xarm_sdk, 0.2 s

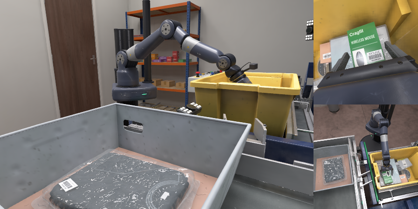R 639 514 157, 44 46 -77, 72 -69 0, 110. Camera 1364 -86 364, -95 20 -24, 21 98 -2
arm.set_servo_cartesian([639.4, 514.4, 157.4, 179.9, -39.7, 46.2])
arm.set_gripper_position(848)

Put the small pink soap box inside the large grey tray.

arm.set_servo_cartesian([622.7, 522.0, 188.4, 179.7, -37.7, 47.1])
